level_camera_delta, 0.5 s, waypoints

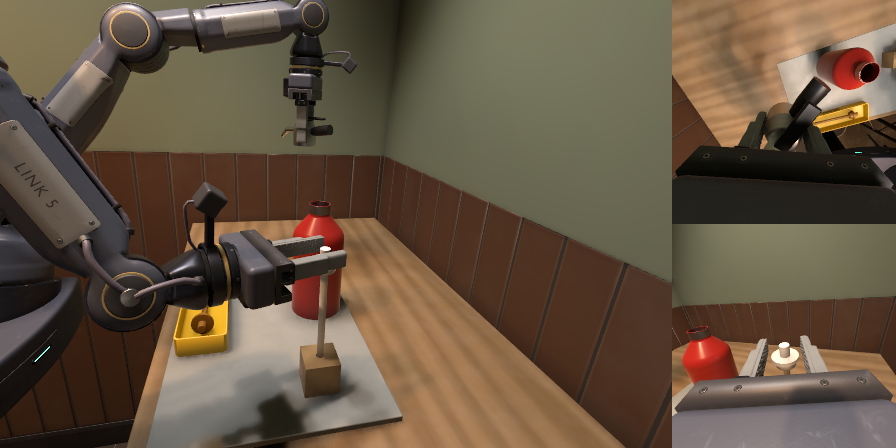R -3 191 435, 84 0 54, 54 0 -84, 44. L -61 87 805, 0 100 0, -14 0 -99, 47. Base. Camera 412, 2 33 94, 100 -6 0

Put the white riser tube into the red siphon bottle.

R502500501500500500464 L500499500500500500490 B500500500
